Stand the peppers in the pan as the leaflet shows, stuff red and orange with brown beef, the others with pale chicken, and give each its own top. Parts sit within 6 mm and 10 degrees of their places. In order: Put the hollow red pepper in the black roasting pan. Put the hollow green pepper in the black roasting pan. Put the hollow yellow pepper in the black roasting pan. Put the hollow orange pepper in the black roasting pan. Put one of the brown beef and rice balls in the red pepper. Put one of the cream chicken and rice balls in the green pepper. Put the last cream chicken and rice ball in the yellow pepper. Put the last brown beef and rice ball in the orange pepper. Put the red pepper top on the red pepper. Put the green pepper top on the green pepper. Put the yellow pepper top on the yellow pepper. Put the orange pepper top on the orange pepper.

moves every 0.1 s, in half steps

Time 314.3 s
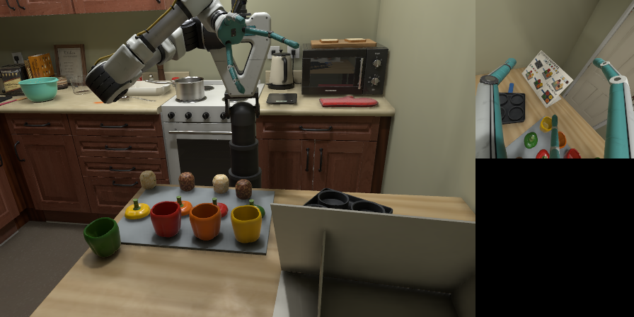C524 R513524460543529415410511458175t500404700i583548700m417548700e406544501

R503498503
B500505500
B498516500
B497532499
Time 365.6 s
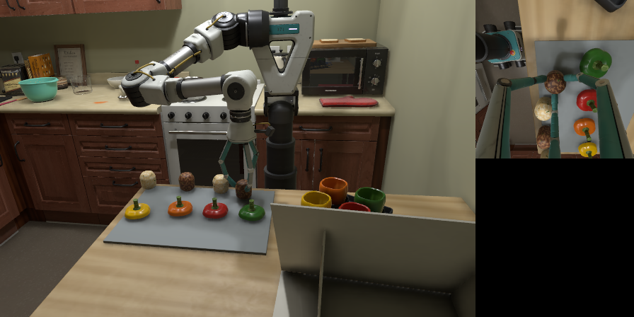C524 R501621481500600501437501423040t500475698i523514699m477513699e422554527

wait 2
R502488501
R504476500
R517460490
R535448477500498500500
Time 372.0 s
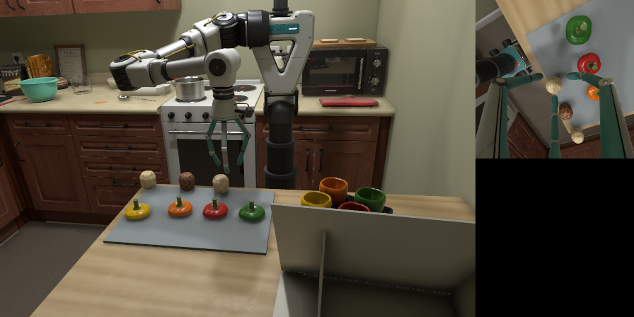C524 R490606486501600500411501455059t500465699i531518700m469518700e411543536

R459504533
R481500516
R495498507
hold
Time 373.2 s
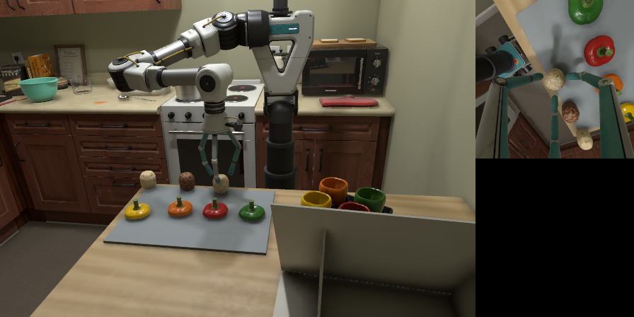C524 R482618491501600501409501458056t500466699i529517700m470517700e408545543

R504526501t500511498i486491497m514492497
R504516501t500502500i497498499m503499500
Rt500497501i504502501m497502501e496494505
Ri507504501m494503501
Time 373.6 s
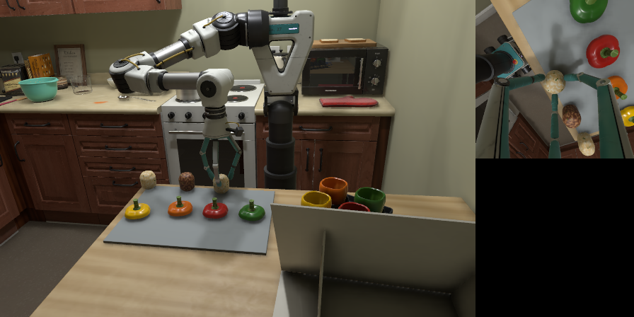C524 R483621491501600501409501458047t500470699i525514699m475515699e408547543

Rt500502501i502501501m501499501
Rt500504500m504498500
R501496503t500505500i500500501
Rt500502500i499499500m501499500
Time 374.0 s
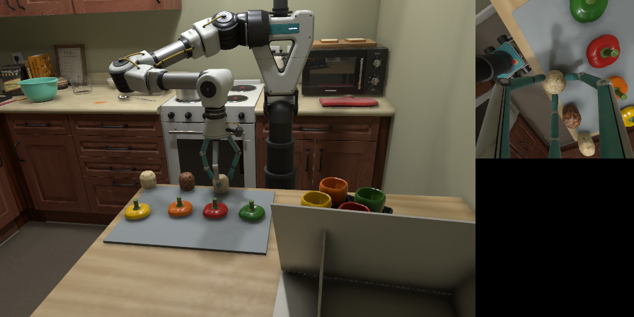C524 R483621491501600501409501458047t500471700i528516700m475515700e408546543

Rt500509498i488493497m511493497
Rt500517495i478487493m521486493
Rt500523493i472484490m528483489
Rt500521493
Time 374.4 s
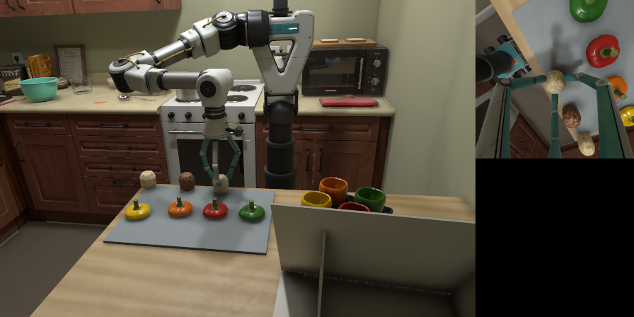C524 R482621491501600501409501458041t500475699i524514699m478513699e408546543

hold
hold
R504488501m526483490
R506474500
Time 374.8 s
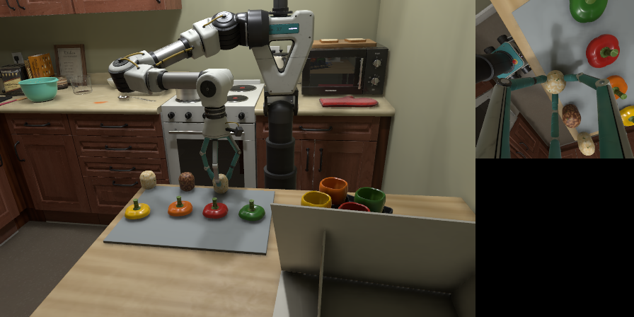C524 R483620491501600501409501458040t500475698i524514699m478514699e408546543

R519458495499498502500
R537446487499494502500
R569440473500488500500
R594438464500484500500
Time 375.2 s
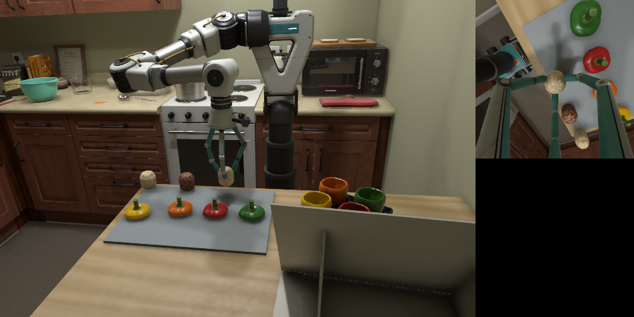C524 R489612488500600500411501454040t500475698i524514699m478514699e411545538

R614442457500480500500
R623448454500478500500
R626458453500476500500e594500397
R629464452500474500500e599492401
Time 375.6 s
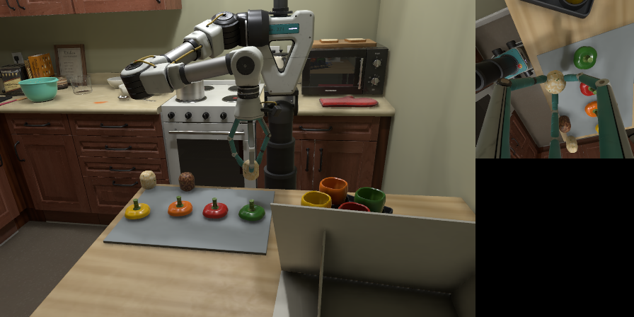C524 R509604480500600501418501443040t500475698i524514699m478514699e425547520

R629468452498472499500e598466405
R629470450498470499500e599460412
R629474452498470499500e604464423
R629478450498468499500
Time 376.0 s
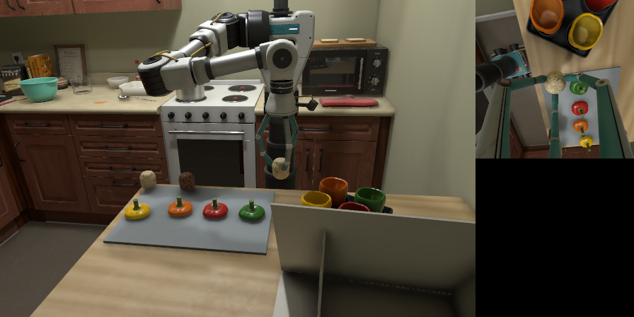C524 R527600473500600501427501432040t500475698i524514699m478514699e443541504

R630482453498470499500t500518495m525482490
R631484451498470499500
R631488451498472499500
R631492451498472499500
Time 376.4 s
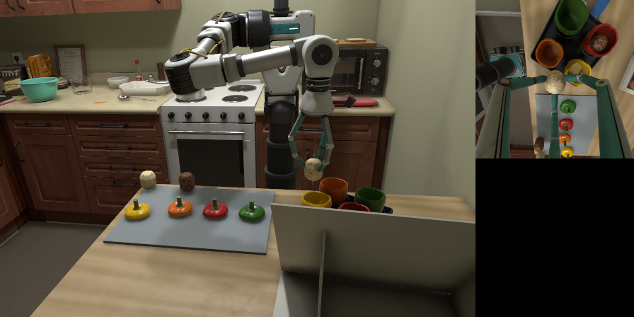C524 R552598463500600501441501419040t500475698i523514699m477513699e464539495

R631498451498474499500
R629502450498476499500
R624508452498478499500e626480485
R616512457499482497500
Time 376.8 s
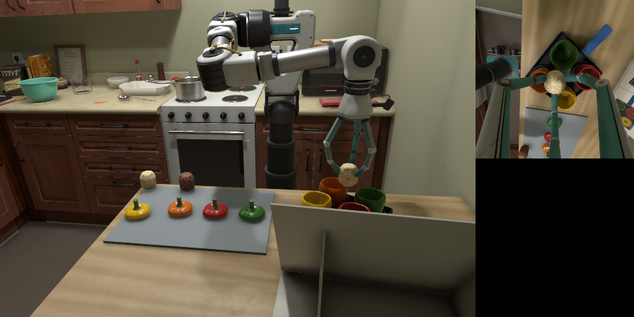C524 R573599455500600501453501412040t500475698i523514699m477513699e486537490

R593512466499486497500
R567512477
R537506487
hold
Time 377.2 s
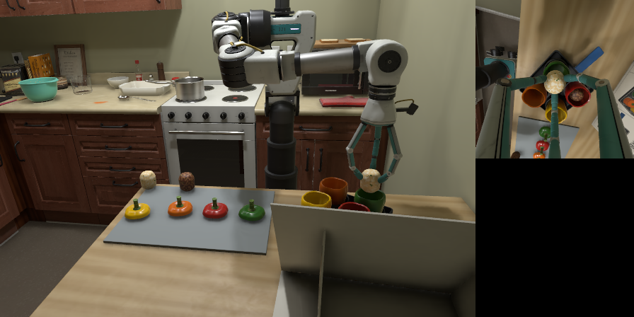C524 R583601451500600501457501410040t500475698i523514699m477513699e500535491

hold
R501498503
hold
hold
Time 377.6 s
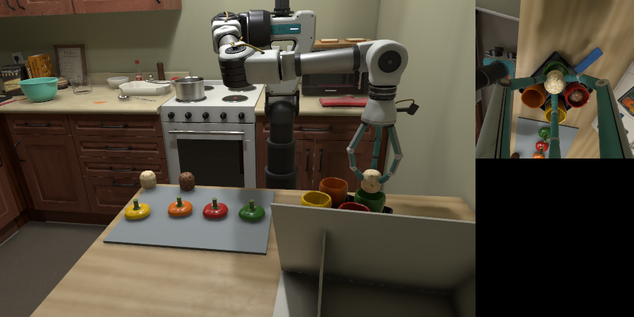C524 R584601451501600501457501410040t500475698i523514699m477513699e501535491

R501514503
R502532501
R502548501
R502554501
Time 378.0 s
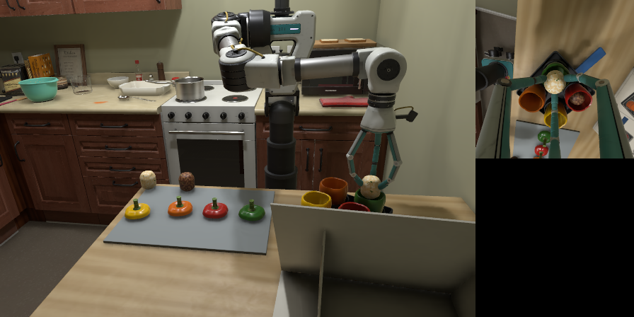C524 R584605450501600501457501410040t500475698i523514699m477513699e501538491

R501548503
R501538503t500514497i481488494m520487493
R501522503t500505499i493496498m507496498
Rt500499500i501500500m499500500
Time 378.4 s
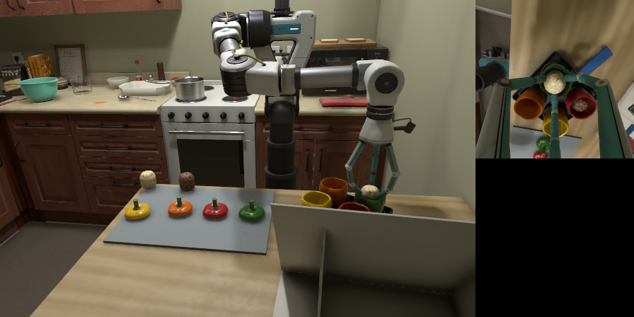C524 R584613450501600501457501410042t500474699i524515699m477513699e501542492

R502502501i501501500m499501500
Rt500499500m499501500
Rt500499500
hold
Rm498501500
hold
R499492504t500494500i505503500m493504500
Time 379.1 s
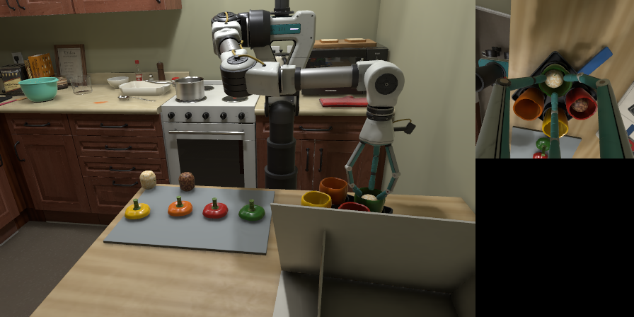C524 R584613450501600501457501410042t500473698i524515699m476513698e501542492

R494478504499500502500t500491500i507504500m491505501
R471466512499504502500t500489501i508504500m490506501
R437464523499508502500t500495501i504501500m495503501e427492495
R402468535500514500500t500500501i500500501m500500501e390494495
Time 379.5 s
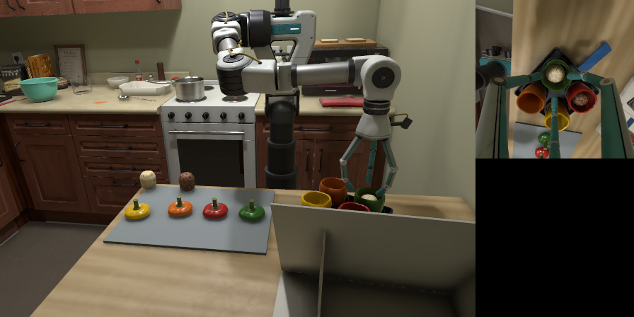C524 R580609452500600500456500410063t500463699i532519699m467519699e496541491

R379476540500520500500m502499500
R368482545500524500500i499499500m503499500
R366486546502526501500
R365490548502528501500
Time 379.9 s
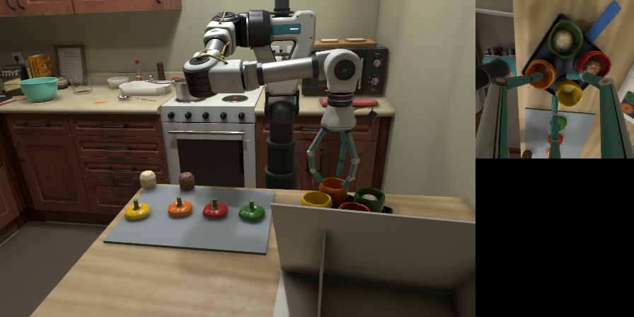C524 R559606458501600499445500416059t500464700i531518699m469518700e473542493

R366490546502532501500
R368492547502534501500e369504547
R368494547502536501500e374498553
R368494547502536501500
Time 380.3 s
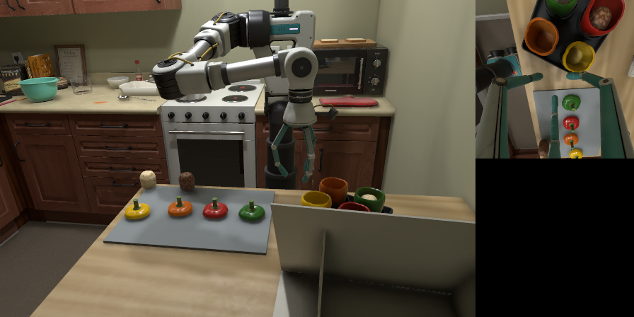C524 R536605465501600499430500428058t500464700i531517699m470518700e451543500

R366496546502536501500
R366496546502536501500
R366498546503538503500
R366496546501540503500
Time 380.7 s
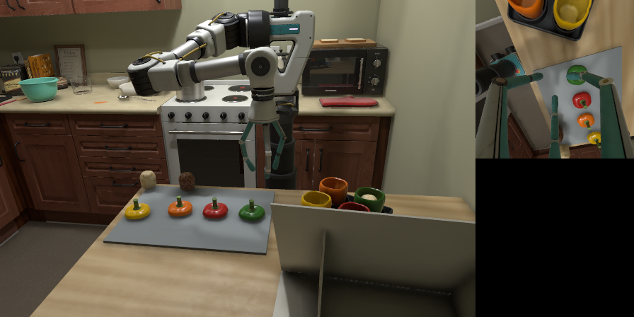C524 R516604471501600500418501442058t500464700i531517699m470518700e431543513

R368498547501540503500
R368498547502540501500e397474608
R367498549502538501500
R366498546502538501500
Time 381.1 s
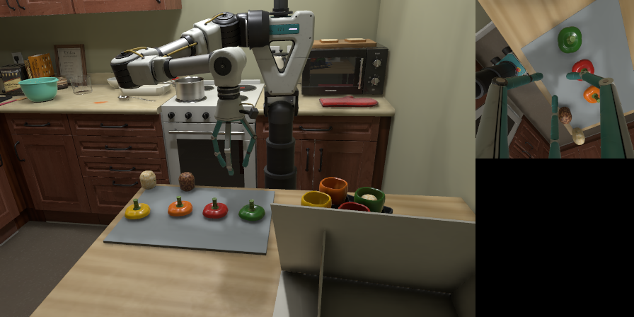C524 R491604480501600500406501465058t500464700i531517699m470518700e414539530

R366500546502536501500
R366500546501536503500
R366500546501536503500
R366500546499534502500
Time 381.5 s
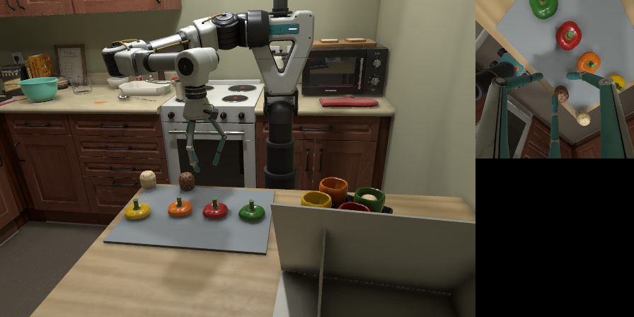C524 R468605487501600500401501485058t500464700i531517699m470518700e401533550

R366502546500532500500
R366502546500530500500
R366502546500528500500
R370504546501526503500
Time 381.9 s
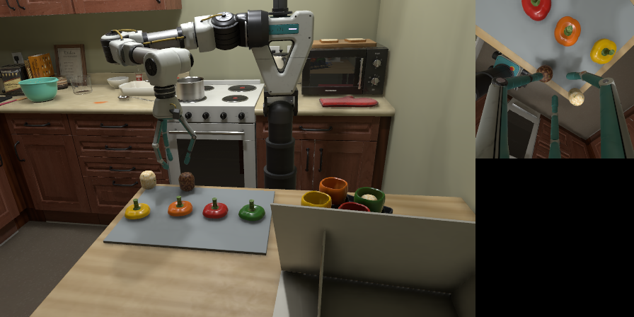C524 R445606494501600500400501503058t500464700i531517699m470518700e395525571

R373504544501522503500
R390504538499518502500
R415504529500512500500
R447502520500508500500
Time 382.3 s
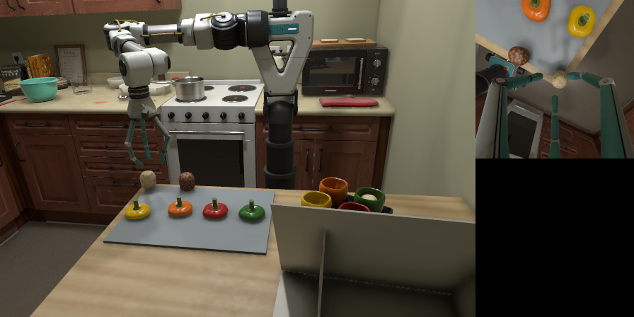C524 R426607500501600500401501515058t500464700i531517699m470518700e394518585

R474500511
hold
hold
hold
hold
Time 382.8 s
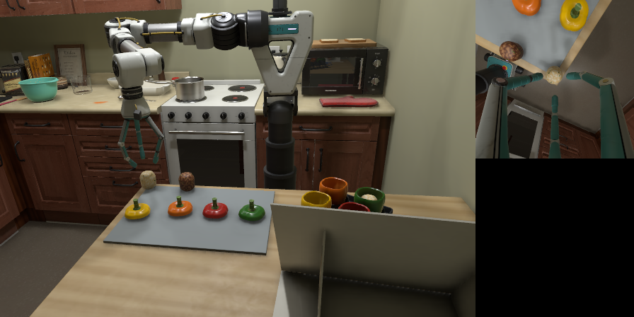C524 R422607502501600500401501516058t500464700i531517699m470518700e394516587

hold
hold
R504496500
hold
hold
R504498501
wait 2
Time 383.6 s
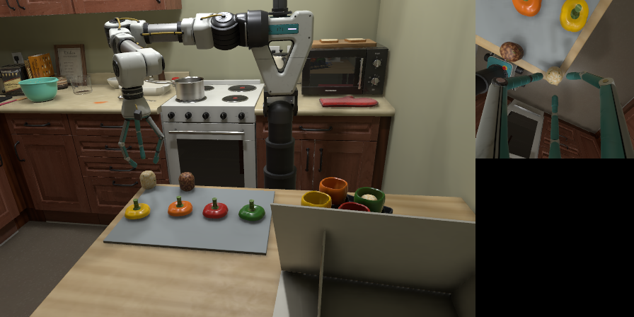C524 R422607501501600500401501516058t500464700i531517699m470518700e394517587

R503508503
R504520506
R504538506
R506552507
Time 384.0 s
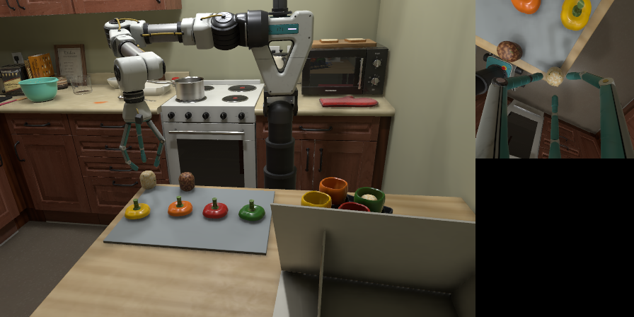C524 R422611502501600501401501516058t500464700i531517699m470518700e394517586

R504554506
R505548504t500503500i498499500m502498500
R503536503t500504499i495498499m505497499
R503526503t500511498i486492497m514492497
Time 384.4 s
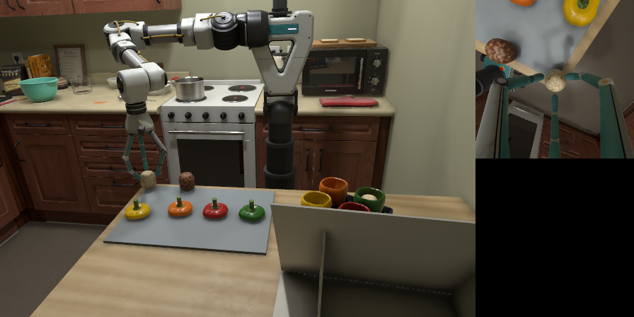C524 R423619502501600501401501516051t500468699i527516699m473516699e394519585

Rt500502500i498499500m503498500
R501506503t500498501i503502501m496502501
Rt500495501i506504502m494504501
R502500501t500502500i499500501m501499500
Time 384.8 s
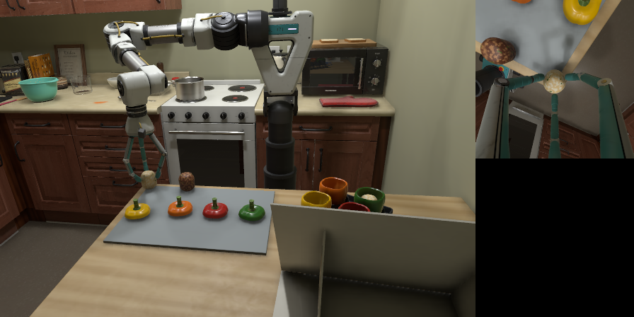C524 R423621502501600501401501516052t500468699i528516699m472516699e394519584

Rt500505500i497498500m504498500
Ri496497500
Rt500499500i500499500m500500501
Rt500507498i490494497m510494497
Rt500516495i479488493m520488493
Rt500523493i471484489m528484489
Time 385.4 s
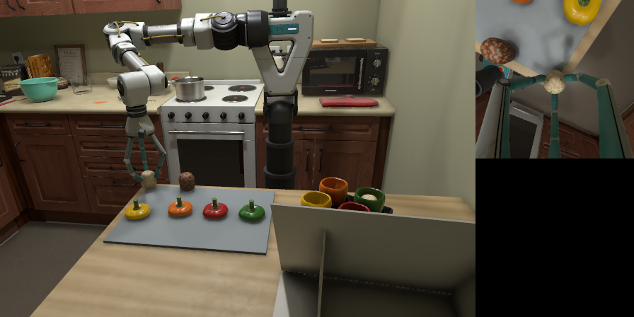C524 R423621502501600500401501516041t500473698i524514699m477513699e394519584

Ri473484490
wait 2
R504486501t500519495
R504474500
R512454496500498500500
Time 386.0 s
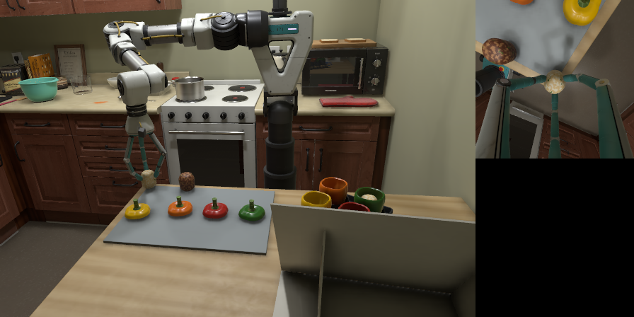C524 R423620502501600500401501516040t500474698i523514699m478513699e394519585

R524440492500494500500
R549428480500488500500
R574422471500482500500
R596426458500478500500
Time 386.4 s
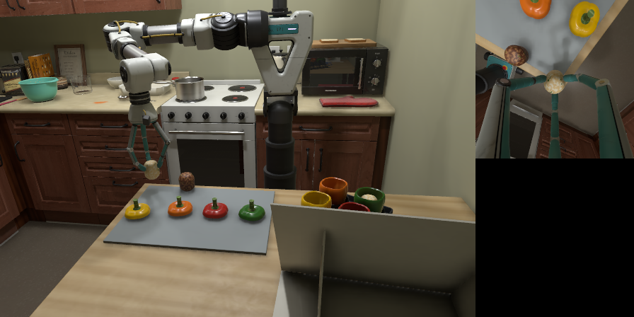C524 R429609499501600500401501511040t500474698i523514699m478513699e394519582

R611436453500476500500e507532417
R619448450500474500500e513532402
R623456450500470500500e522534390
R626464449500468500500e528536386
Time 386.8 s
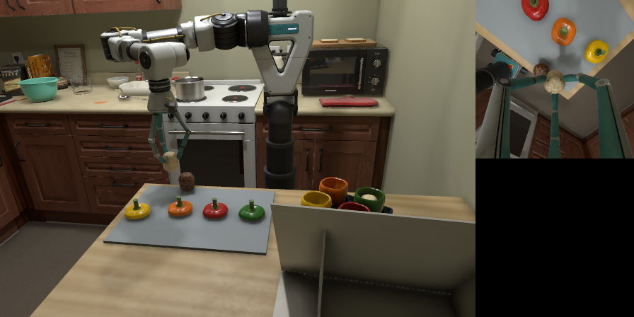C524 R447600491501600500400501496040t500474698i523514699m478513699e396525567

R626472448500466500500e535534383
R626478447500466500500e546532378
R626480447500466500500
R628484447500464500500
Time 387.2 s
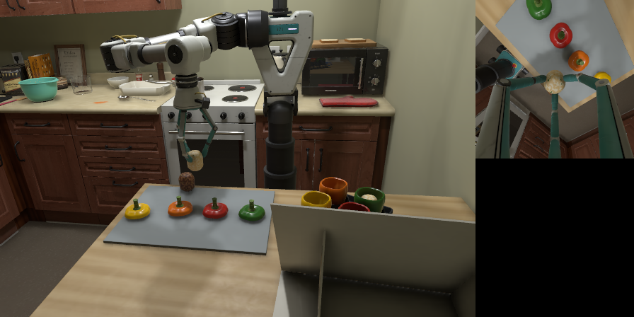C524 R465597483500600501402500479040t500474698i523514699m478513699e403531545

R628488447498464499500
R628492447498462499500
R628492447498464499500
R628494447498464499500
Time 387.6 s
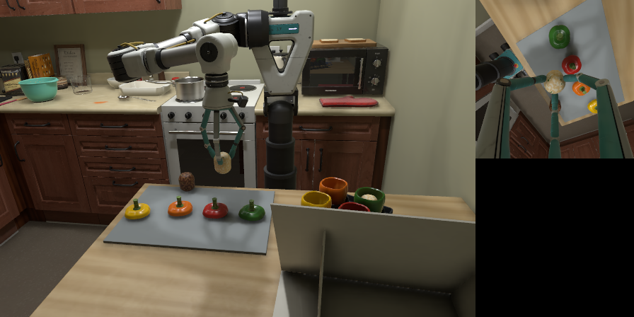C524 R489595473500600501410500457040t500474698i523514699m478513699e416536526

R628498447498464499500
R628502447498464499500e595508413
R628502447498466499500e599504419
R628504447498468499500e605504423
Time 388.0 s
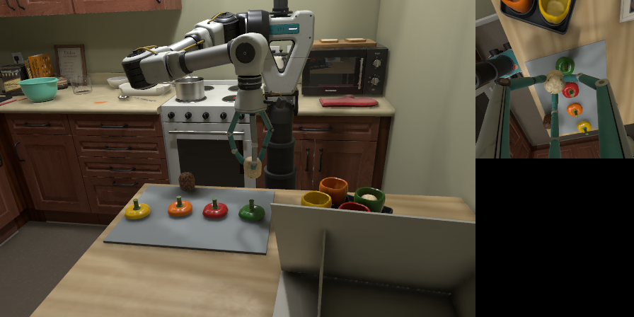C524 R510595464500600500421501439040t500474698i523514699m478513699e432538510

R628508447500470500500e610502429
R628510447498472499500
R626514449498474499500
R620516451498476499500
